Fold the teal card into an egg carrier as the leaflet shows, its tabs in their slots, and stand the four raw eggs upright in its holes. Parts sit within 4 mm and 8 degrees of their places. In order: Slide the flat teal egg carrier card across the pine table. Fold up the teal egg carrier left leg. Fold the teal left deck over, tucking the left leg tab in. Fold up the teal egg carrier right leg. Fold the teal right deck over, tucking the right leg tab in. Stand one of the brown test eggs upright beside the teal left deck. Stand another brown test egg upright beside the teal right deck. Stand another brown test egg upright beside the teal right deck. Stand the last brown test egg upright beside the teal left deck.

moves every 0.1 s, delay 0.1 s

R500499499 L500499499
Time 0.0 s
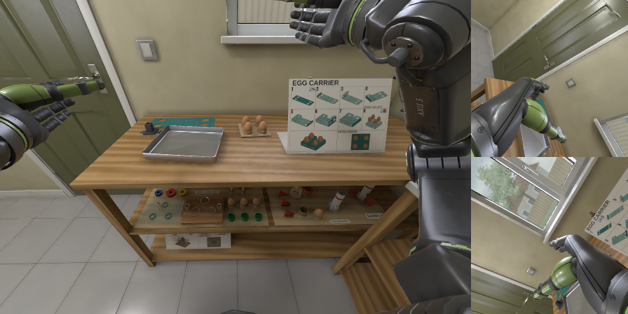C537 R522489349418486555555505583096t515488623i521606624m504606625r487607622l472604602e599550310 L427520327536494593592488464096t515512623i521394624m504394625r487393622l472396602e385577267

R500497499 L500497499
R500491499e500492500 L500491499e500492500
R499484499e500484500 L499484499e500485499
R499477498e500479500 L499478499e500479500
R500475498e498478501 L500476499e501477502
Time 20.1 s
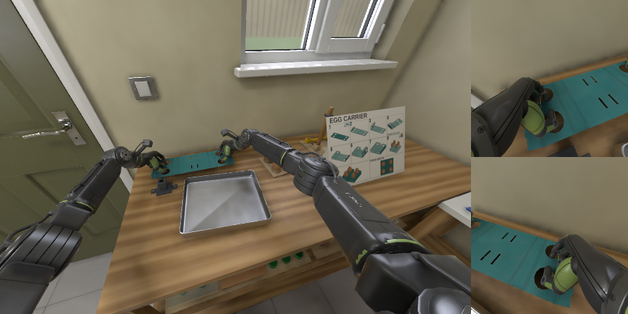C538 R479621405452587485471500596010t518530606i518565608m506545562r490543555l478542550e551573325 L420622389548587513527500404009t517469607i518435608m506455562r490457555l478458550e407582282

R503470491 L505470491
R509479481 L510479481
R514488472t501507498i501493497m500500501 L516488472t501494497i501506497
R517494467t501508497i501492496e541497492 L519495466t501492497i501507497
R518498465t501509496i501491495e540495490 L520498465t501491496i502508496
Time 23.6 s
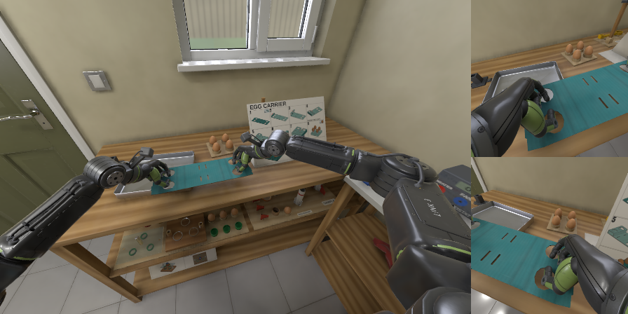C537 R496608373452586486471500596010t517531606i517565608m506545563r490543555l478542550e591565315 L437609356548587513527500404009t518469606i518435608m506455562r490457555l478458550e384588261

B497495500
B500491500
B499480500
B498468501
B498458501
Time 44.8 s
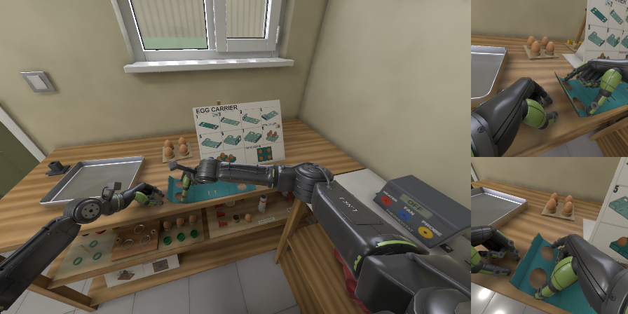C537 R444625359452587487475500597070t513489623i515604624m506543574r490541565l479539559e550579324 L427627349569570517523500403009t515470624i515436626m506456574r490460566l479461560e381597242

R502513499t501499500i500501500 L506498500
L511499502
Rt498500500 L513497503
Rt497500500i498501499 L512493503
Rt496501500i497501499 L512491503
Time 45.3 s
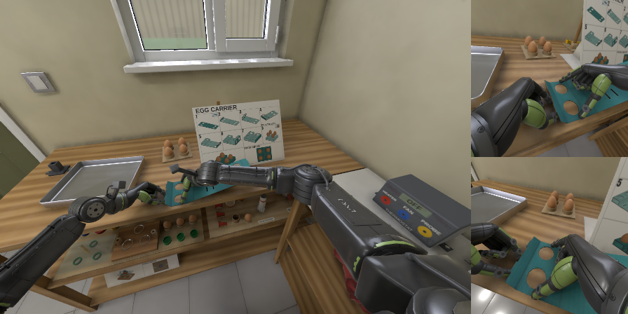C537 R444627360451586487474499597072t518487623i517605624m506543574r490541565l479539559e549580324 L430627350569571516523500403009t514470624i515436625m506456574r490460566l479461560e382598245

L514491504
Rt496501500 L517493504500500500500
Rt496502500i497503498 L520497504i500499500
R501511497t496502500 L520505504
Ri497504498 L516513503
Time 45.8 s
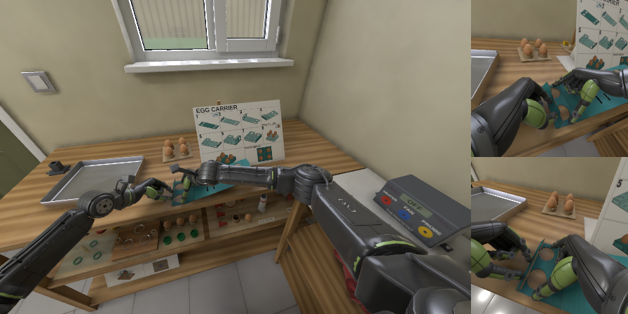C537 R444627360451586488474499597072t517487623i516604624m506543574r490541565l479539559e550580324 L437624351568571517524500403009t515471624i515436625m506456574r490460566l479461560e384598248

Rt495502500 L510514502e505504503
L505509500
Rt495502500
Rt496503500 Lt498502500
Rt496503500 Lt498502501
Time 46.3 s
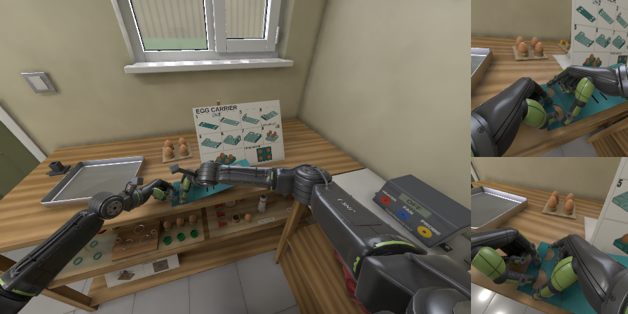C537 R443627360451586487474499597071t516488623i515606624m506543574r490541565l479539559e549580324 L440626353569571517523501403008t517469624i515436625m506456574r490460566l479461560e385600250

Rt496505501i498503499
Rt494504500 Lt497503501
hold
Rt495504500 L499501499
Ri498500500 L494495498t496504501
Rt495505501 L487493497i499500500
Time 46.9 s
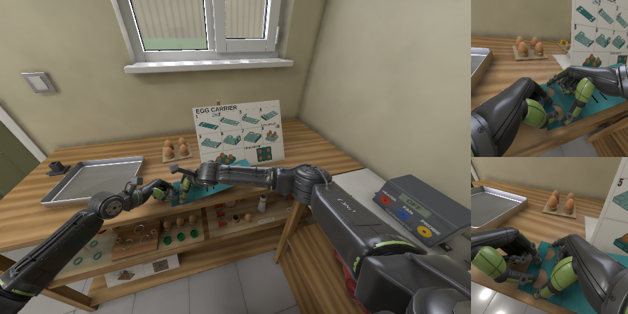C537 R443627359451586487474500597071t516489622i515608623m506543574r490541565l479539559e549580324 L440626352569571517523501403009t516469624i515435625m506456574r490460566l479461560e385599250

Ri498499500 L482496497t497503500
R502504500 L482503500
R502497500t497508503i499495502 L484509503t500500499
R504489501t499505502 L491507503t502498500
R508483501i500495501
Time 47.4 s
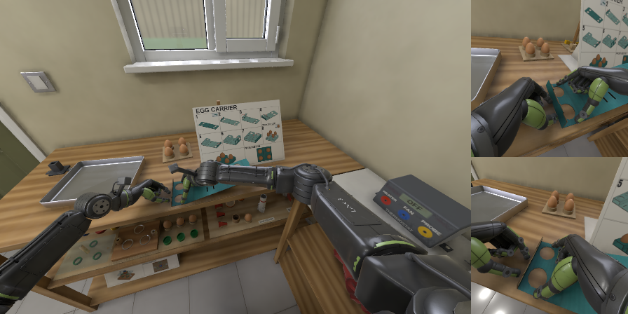C537 R444626359452586487474500597070t514490623i515606624m506543574r490541565l479539559e549580324 L432626351569571516523500403012t513473625i515436625m506456574r490460566l479461560e383597246

R521484503t502501500i501498501 Lt501497500
R534490507t501508501i501491502m500500499l500500499e531492500
R543496510t501500500i500498501m500500501l500500501e537493498 Lt500499500
R546500512m500500501e539495495
R546501512t500496499i500503499l500500501e537496493
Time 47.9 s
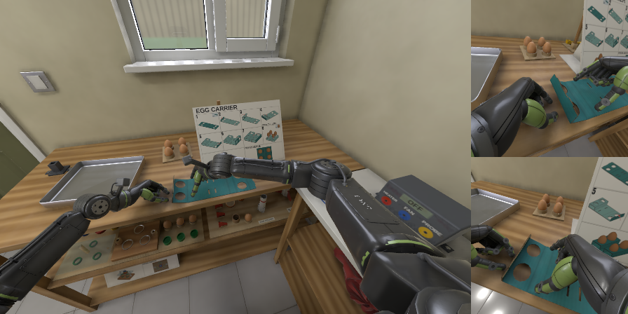C537 R457621362452587488475500597056t515498625i515596626m506543574r490541565l479539559e562576324 L431627351569571516523500403009t515470625i515436625m506456574r490460566l479461560e383597246

R543500510e534495492
R534500507m500500499
R526500506
R514500503
hold
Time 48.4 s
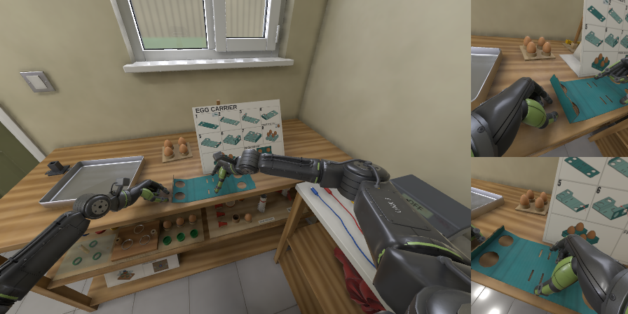C537 R477621367452587487475500597060t515495624i515595627m506543574r490541566l478539560e579574320 L431627351569571516523500403009t515470625i515436625m506456574r490460566l479461560e382597246

R500499499
hold
hold
hold
R498506501500499500500
R495513502 L502499500
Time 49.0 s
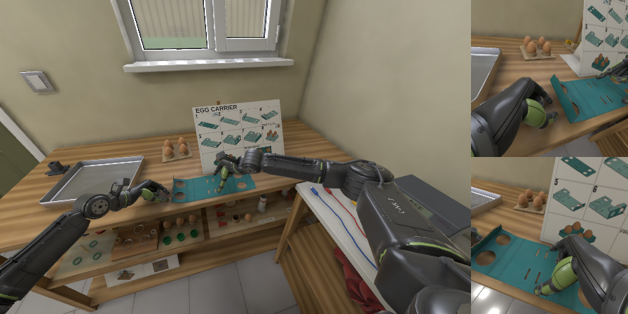C537 R478622368452587487474500597060t515494624i515595627m506543574r490541566l478539560e579573319 L431627351569571516523500403009t515470625i515436625m506456574r490460566l479461560e383597246

R496517501 L508499502
R499515501 L514498505500499500500
R501512499i500506498 L515494505
R501512498i499508497 L513490504
R501512498500500499500t497502501i498509497 L512487503
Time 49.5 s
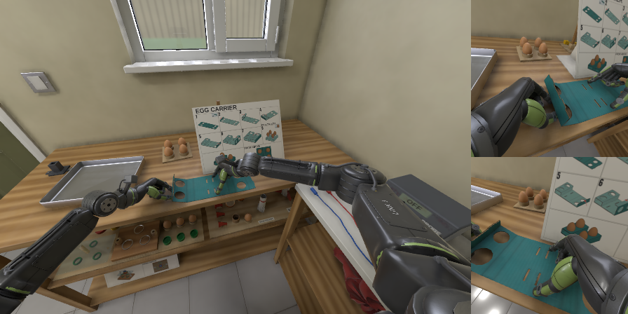C537 R477626370451586487473499596061t517493624i517594627m506543574r490541566l478539560e577576320 L436625354568571517524500403009t515470625i515436625m506456574r490460566l479461560e384598249

Rt497503501i498509496 L511485503
R500511497i498509496 L512485503
Rt495504500i497509495 L513486503
Ri497510494 L515488503501498500500i500501500
Rt494504500i497508495 L516490503503496501500t501501499
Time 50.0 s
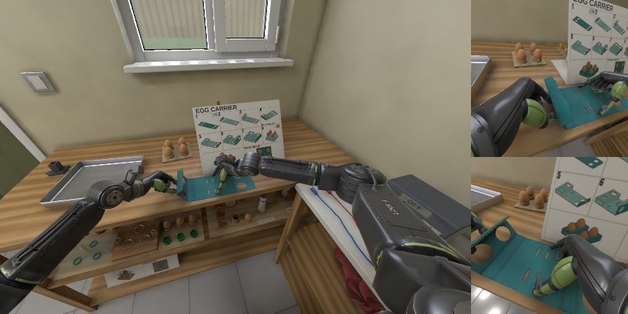C537 R477626370451586487473500596065t517492624i515601625m506543574r490541566l478539560e577576320 L443618356568571517524500403009t514470625i515436625m506456574r490460566l479461560e386597253

Rt494505501 L518493503505494501500
Rt493506501i500498502 L519495502507493502500
Rt493507501i502493504 L520498501507492503500i500499500
Rt492507501i502492505 L521500502507492503500t500500501
Ri502491504 L520503503507493502500i500499500
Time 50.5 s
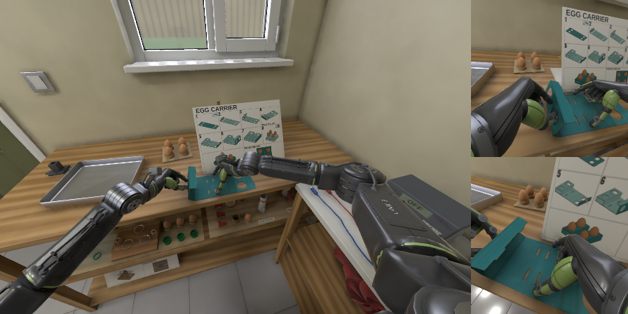C537 R477626370451586485473501596067t517492624i514605623m506543574r490541566l478539560e577576320 L452615358562571533536512408010t515471624i515436625m506456574r490460566l479461560e391603255

Rt492507501i501492503 L517504503506494502500
Ri501492502 L510503501503496501500e511508501
Rt491508501i500492502 L504502500
Li500498501
Rt490510500i500491502
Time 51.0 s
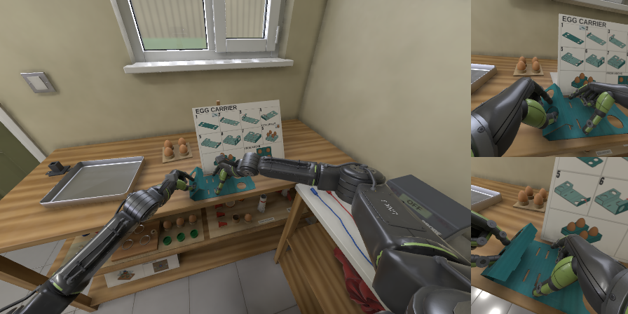C537 R477627370451586486474500596066t517492624i516602625m506543574r490541566l478539560e577576320 L458616359558569543543519412010t515471625i515436625m506456574r490460566l479461560e398609255

hold
Rt490511500i500490502 Li499498500
Ri500489502
Rt490512501 L504502501i499499500
Rt489513501i499487502 L508504502
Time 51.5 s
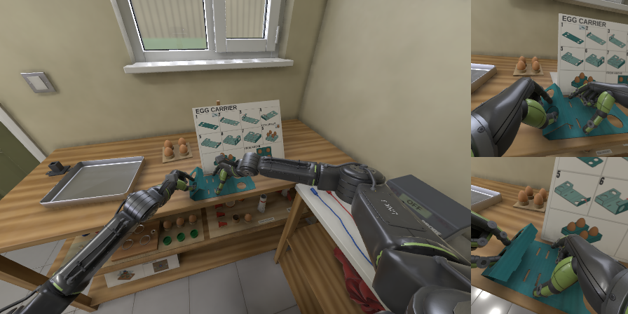C537 R477626370451586486474501597067t517492623i515603624m506543574r490541566l478539560e577576320 L458616359558569543543519412010t515471625i515435625m506456574r490460566l479461560e398609255

Ri500486503 L509506502
Rt489514501 L508506502
Ri500485503 L507506501
L506505501
Rt488515501i500484503 L505504501
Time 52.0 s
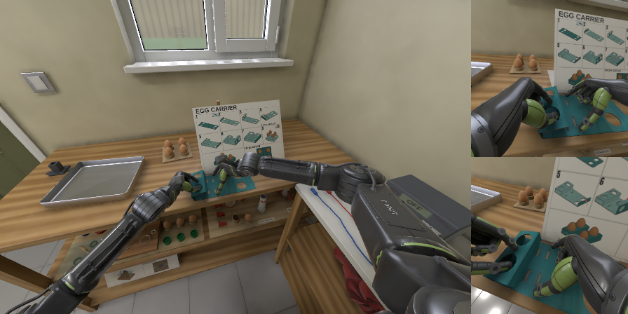C537 R477626370451586486474500597067t516492623i515603624m506543574r490541566l478539560e577576320 L462619360558569543543519412010t515471625i515435626m506456574r490460566l479461560e401611256

Ri500483503 L503503501
Rt488516502
Ri501482504
Ri501481504
Rt488516501
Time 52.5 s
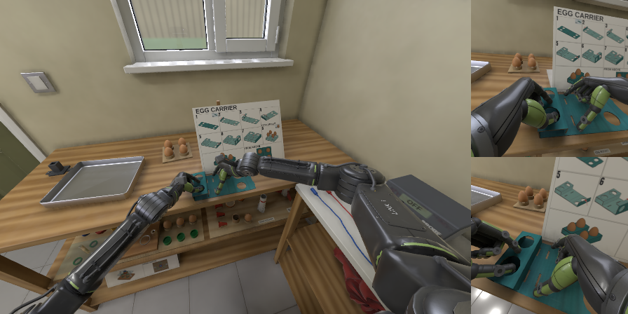C537 R477626370451586486474500597066t516492624i515602625m506543574r490541566l478539560e577576320 L463620360558569543543519412010t515471625i515436626m506456574r490460566l479461560e403612257

Ri501481503
Ri500481503 L501498500
L501497500i500500499
L500497500
Ri500488501
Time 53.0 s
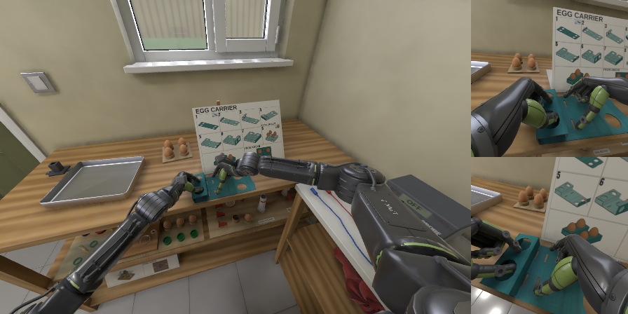C537 R476626370451586486474501596060t515494624i515594627m506543574r490541566l478539560e576576320 L463620360558569543543519412010t515471625i515436625m506456574r490460566l479461560e403612257

Rt490513501i500491501
Ri500492501 Li499499501
Rt490512501i500494500 Lt500497499i499498500
Ri500496500 Lt500494498i500502499m500500499r500500499l500500499
Rt489511500i500497500 L501501500m500500497r500500497l500500498
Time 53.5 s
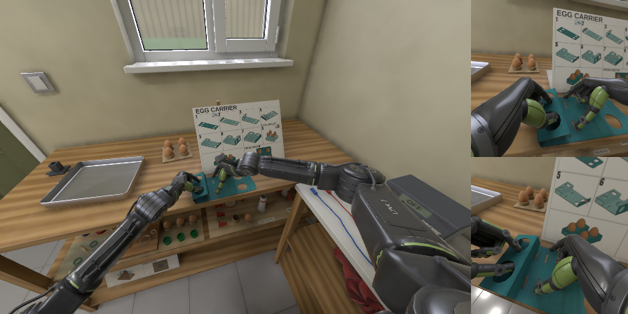C537 R477626370451586486474501596058t516496625i515593627m506543574r490541566l478539560e576576320 L463619360558569543543519412009t515470624i515435625m506456574r490460566l479461560e403612257

Rt489510500i500497500 L503503499t501494499i501503500l501500497
Ri500498500 L505505498t501493498i501506499m500500497r500500497
Rt488509500i499499500 L505504497t501493499i501506499m500500497r500500497l501499498
Ri500500501 L504503497m500500497l500499498
Rt488508500i500501501 L503502498r500499498
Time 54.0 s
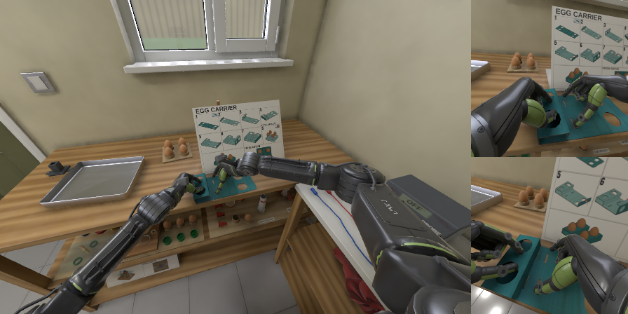C537 R476626369451586486473501596058t516496625i515594626m506543574r490541566l478539560e577576320 L464621360558569543543519412005t515465623i515433625m506456570r490460562l479460556e404613257

Ri500502500 L502502499m500500498r500499498
Ri500503499 L502502499l500499499
Rt488507499i500504498 L501502499t500499499i500507498m500500498r500499498l500499498
Rt488506499i500506498 L501502499t500501500i500506499
Ri500507497 Li500505499m500500501l501500500
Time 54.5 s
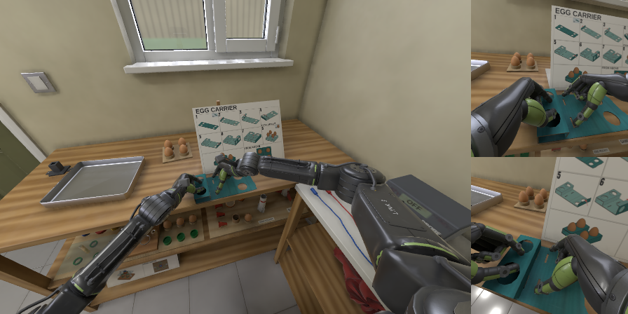C537 R476626369451586486474501596058t515496625i515593627m506543574r490541566l478539560e577576320 L465621360558569543543520412004t515464623i515433625m506456567r490458559l478459554e404614256

Rt488506500i500508497 L501502499r500500501
Ri500508496 Ll500501502
R502511498t488505500i500508496 L501503499499500500500t500501500i500505499m500500501r500501502
R502507498i499507496 L501505499m500500501
R502501498t487504499i499503499 L501506499
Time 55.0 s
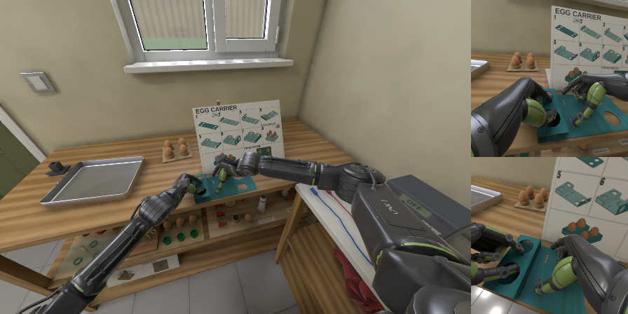C537 R477626369451586485473501596061t515497625i515601624m506543574r490541566l478539560e577576320 L465621359558569544543520412006t515465623i515432626m506456568r490459561l478460555e404614256

R502494499i500498502 Lt501499500m500500501
R502486500t490501498 L501502499t501497500i501507499m500500499r500500499
R501476499i500496502e504486502 L501493498t501496499i501508498m500500498r500499498l501499499
R500470499t508495500i500498501e502484503 L501483498i501507498l501499498
R500472498t511495501e502486502 L500475499t500499500i499502500
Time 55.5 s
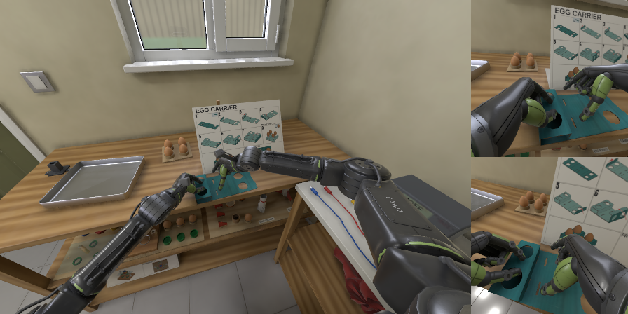C538 R477618368452587487474500596058t503499623i515600625m506543574r490541566l478539560e578572320 L465620359558569543543519412003t515465623i516436625m507456567r490459560l479460555e404613256

R500479498t510496501e501491501 L500478499i500501500
R500489499 L500488499t499500500i500501500m500500501r500500501l500501501
Rt502500500 L500496499m500500502r500501502l500501502
R500499499t501500500 Lm500500503
Lm500500503r500501502l500500502
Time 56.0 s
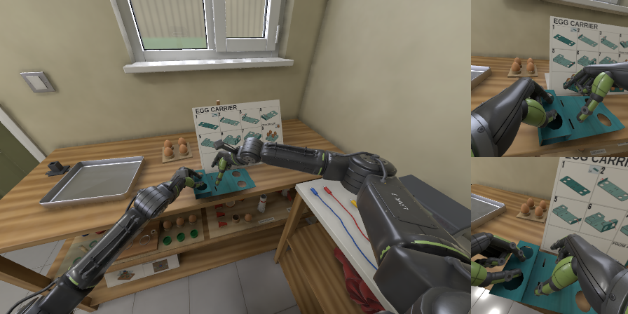C538 R477612369452587487473500596062t514494625i515600626m506543574r490541566l478539560e579569320 L465613359558569543543519412004t515466624i516436625m507457568r491459561l479460555e403611259

Li499500500m500500503r500500502l500500502
Lt500501500
L499499499t501503500m500500502r499500502l501500502
R499499499 Lt500505501m500500502l500500502
L499499499m500500502r500500502
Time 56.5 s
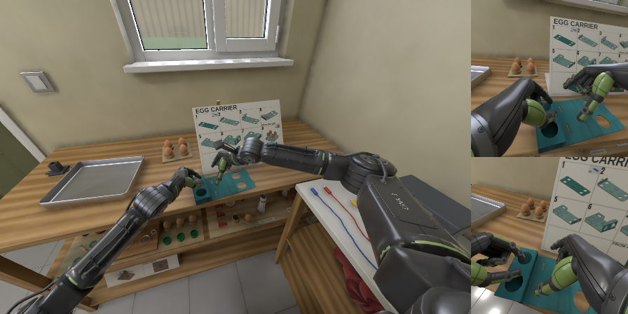C538 R477612368452587487473500596062t515494624i515600626m506543574r490541566l478539560e579569320 L465613359558569543543519412006t515467624i515436625m507457572r490459564l479460558e403611259

Lm499500502r500500502
Lt500501500
Ll501501501
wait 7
R501499499
hold
R500499499
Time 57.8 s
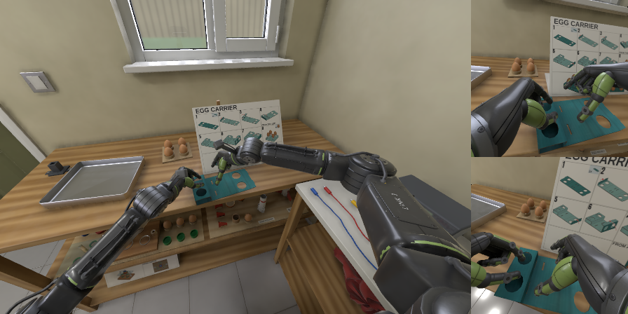C538 R477612368452587487473500596062t515494624i515600626m506543574r490541566l478539560e579569321 L465613359558569543543519412009t515470624i515436625m506457574r490460566l479461560e403611259

hold
Li500499500
Lt500505501i499493502
Lt500517502i499482502
Lt501528501i499468500
Lt501535498i500467497
Li501478496
Lt500515497i501490497
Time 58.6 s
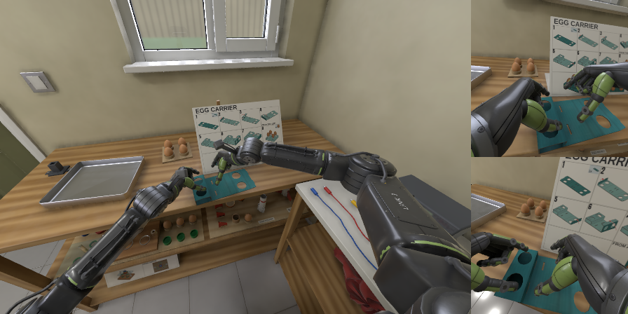C538 R477612368452587487473500596062t515494624i515600626m506543574r490541566l478539560e579569320 L465613359558569543543519412052t515497626i514404626m506457574r490460566l479461560e403611259

Li501497499
hold
R502498500499500500500t500505500i500496500 L501499499t500495501i500506500
R511494503499500502500t500511500i500490500 L505499501499500501500t500489501i500512501
R522489506499500505500t500511500i500490500 L510500504497501502500t500486501i500513500
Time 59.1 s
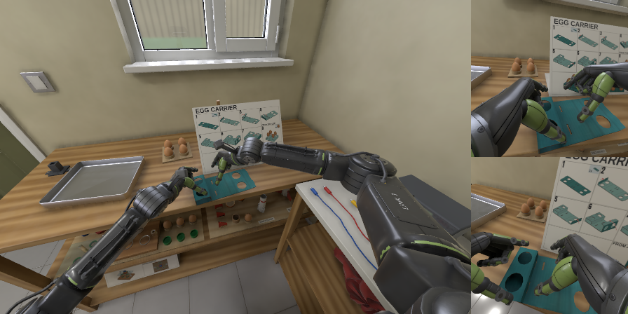C538 R477612368452586486473500596061t515495625i515598626m506543574r490541566l478539560e579569320 L465613359558569543543519412069t515511623i515398625m506457574r490460566l479461560e403611259

R534485509498499508500t500510500i500491500 L516500506495502503500t500489498i500512491
R542481512497499510500t500510500i500490500 L520500508494502504500t500490492i500512484
R545480514497499511500t500510500i500491500 L522500510493502505500t500487484i501510484
R543481513497499511500t500509500i500491500 L524501510492502505500t500490485i501507491
R534484510497500509500t500509500i500488500 L524501511492502505500t500492490i500503497
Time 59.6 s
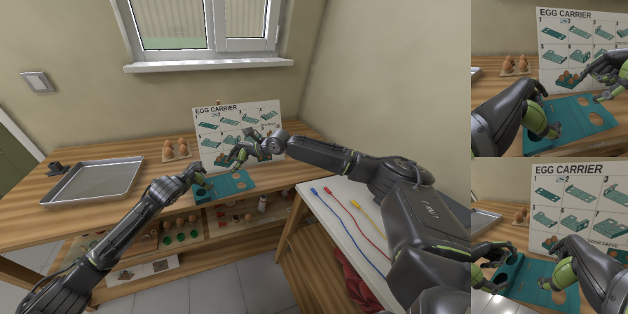C538 R495603374439578482472500596035t515512625i515581626m506543574r490541566l478539560e593567313 L474614363554577534539513409036t516490617i516421611m506457574r490460566l479461560e410607268

R524488506498500506500t500509500i500487500 L525501511492502505500i500502499
R511493502t500509500i500493500 L524502510493502504500t500497498
Rt500503499i500496499 L524503509494502503500i500503499e522486519
Rt501506499i501490498l501500499e499498501 L523504508496501503500t501497500i501505499m501500498r500500498l500499498
R499499499t500504500i500496500 L522503508497500502500t501500500i500501500m501500500r500501500l500499500
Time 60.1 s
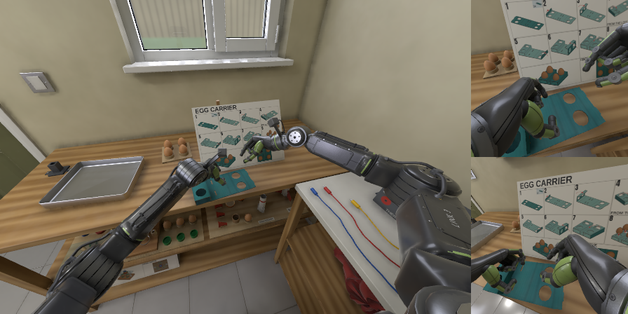C538 R506598378432571480472500596016t515525625i515568626m506543574r490541566l478539560e599568308 L487616368549585520535502406025t516481606i516425607m506457574r490460566l479461560e423600280

L523504508i500498501m500500501r500500501l500500501
Rt500502500i500498500 L522506507r500500501l500501501e518493509
Ri500501500 L520506506e512488510
L516504506500500500500e510486509
L513503504e509489507
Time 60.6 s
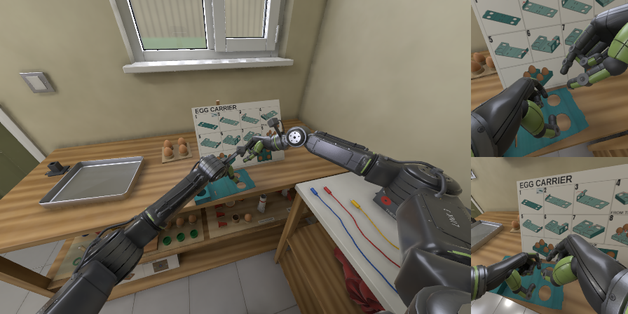C538 R506598378432571480472501596009t515529624i516562625m506543574r490541566l479539559e599568308 L500620373547587517534500406025t517481606i517426608m506457574r490460566l478461560e433595286

L510502502e507492505
L504500501
hold
hold
hold
hold
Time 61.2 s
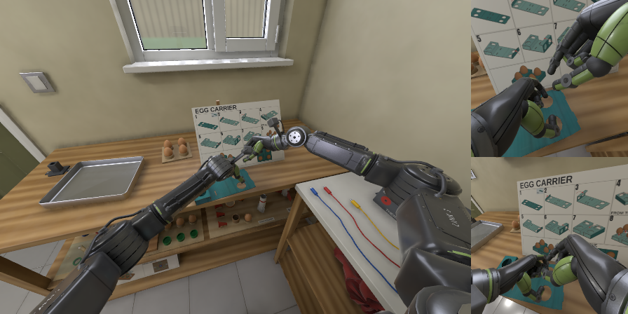C538 R506598378432571480472501596009t515530624i516564626m506543574r490541566l479539559e599568308 L504621374547587517534500406025t517481606i517425608m506457574r490460566l478461560e435591288

L499508500e500498501
L498516501e498497501
L497517501e498496502
L498515500500499500500t500495500i500505500e499496502
L499514499e500497502
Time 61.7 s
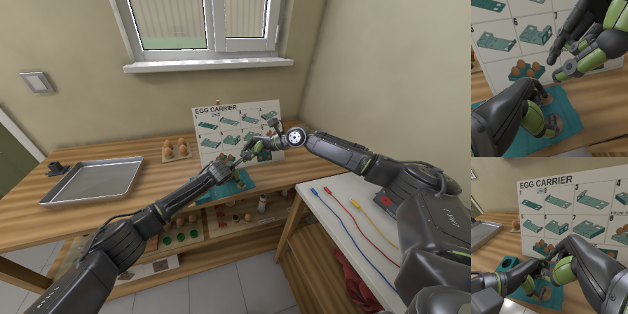C538 R506598378432571480472501596009t515530624i516564626m506543574r490541566l479539559e599568308 L504628375547587517534500406025t517481606i517426608m506457574r490460566l478461560e434590288

L499511499t500496500i500505500e501498501
L499505499i501505500e501499500
Li501505500
Lt501498500i501505500
Lt500496500i500505500
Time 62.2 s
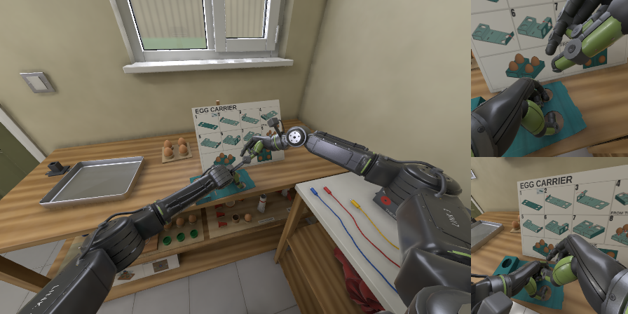C537 R506598378432571480472500596009t515530624i516564626m506543574r490541566l479539559e599568309 L504631376547587518535501406016t517476606i518434608m506457574r490460566l478461560e434589289

Lt500496500i500505500
Lt500496500i500500499
Lt500496500
Lt500496500
Lt500496500
Lt500497499i500504499m500500499r500500499
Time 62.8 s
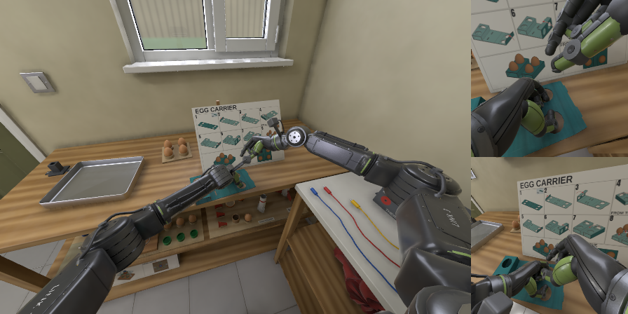C537 R506598378432571480472500596009t515530624i516564626m506543574r490541566l479539559e599568309 L504631376546587518535501406009t517470607i518435607m506457574r490460566l478461560e434589289

R499499499 L499501499t501493496i501509496m500500497r500500497l501499498
R495502498 L497494498t501489494i502513494e496493502
R490506496 L493486497m500500497r500500497l501499497e488487503
R486509494 L481486493500502499500t501489495i502511495m500500497r500500497e477491500
R483511493 L469493489500503500500t500493497i501507498m500500497r500500497l501500498e467498493
R480513492500499500500 L463496488500503500500i501506498m500500497r500500497l500500498e465500490
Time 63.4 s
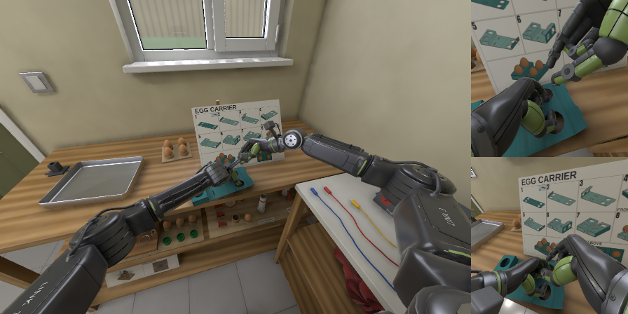C538 R503601377432571480472501596009t515530624i516564626m506543574r490541566l479539559e597569309 L499628374547587517534500406009t518471607i518436607m506457570r490460562l479460556e428586289

R479515492 L463497488500503499500t500494497m500500497r500500497l500500498e465500488
R479515493 L464498488500503500500m500500497l500500498e467502485
R479515492 L463498488500503500500m500500497r500499497l500499498e469504483
R479515492 L462498488500503500500m500500497l500499498e469501482
R479515493 L463498488500503500500m500499498l500499498
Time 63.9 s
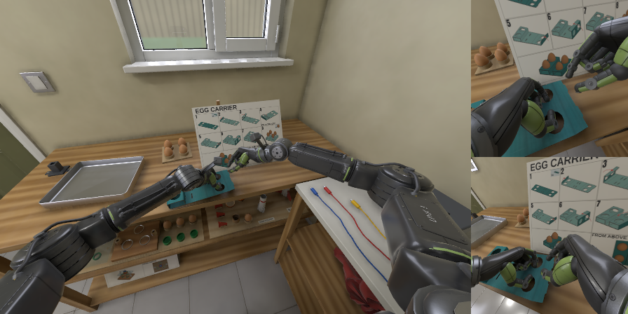C538 R492610373433571479471501596009t515530624i516564626m506543574r490541566l479539559e592572312 L480627368548587515529500404009t517471607i518436608m506457565r490460558l479460553e409587282

R481513494 L469498490500503500500
R484512494 L475498492m500499499r500499499l500499499
R487509495 L486498495
R491506496e492502504
R495502497501500501500e497499502 Lr499499499
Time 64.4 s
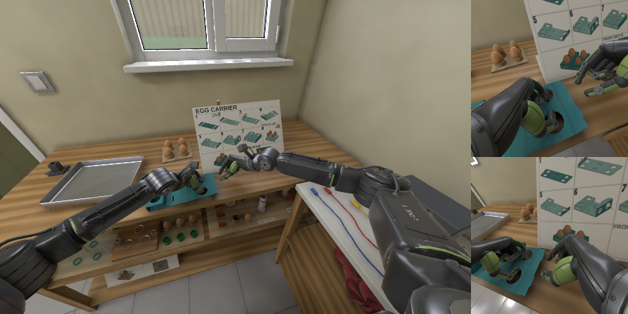C538 R483617371433571479471501596009t515530624i516564626m506543574r490541566l479539559e587576315 L465627364548587513525500403010t517471607i518436608m506455563r490458556l478458551e398586274

hold
R500499499500500500500
hold
hold
R499507496500501500500
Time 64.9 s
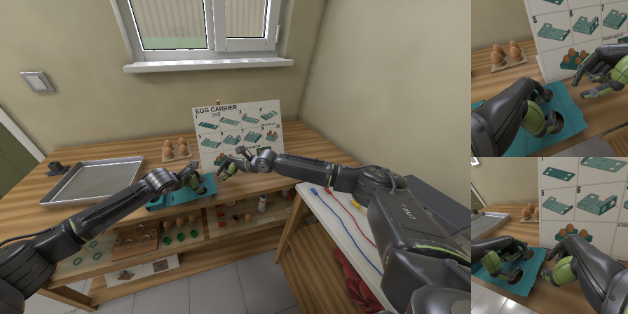C538 R481618370432570479471500596009t515530624i516564626m506543574r490541566l479539559e586575315 L465627364548587513525500403010t517471607i518436608m506455563r489457556l478458551e398586275

R497515493
R493518492500501500500
R489514493 L500500499
R485508493 L500505499
R485502494 L499511499
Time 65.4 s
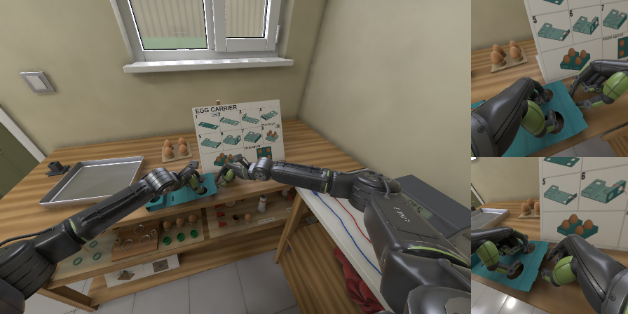C538 R478625368432570480472500596009t515530624i516564626m506543574r490541566l479539559e584580315 L465627364548587513525500403010t517471607i518436608m506455563r489457556l478458551e398586275

R490499496 L500513499
R494497497501500500500 L502512498t500493497i501507497r500499500
R496494497 L503509498t501492496i502509496
R496491497500500500500 Lt501491496i502510496
R494489498t502499501 Lt501489496i502511496
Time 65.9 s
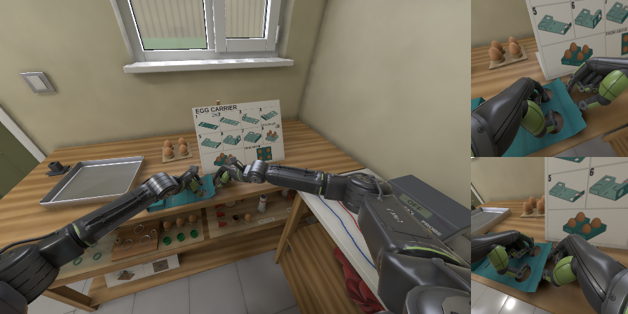C537 R475626367432571481473500596009t514530624i515565626m506543574r490541566l479539559e582582316 L464631364548586514525501403010t517471606i518436607m506455563r490457556l478458551e398588274

R492490498 Lt501488495i502512495
R491491497 Lt501487495i502513495
R490492496t503499500i500499499
hold
R495495498
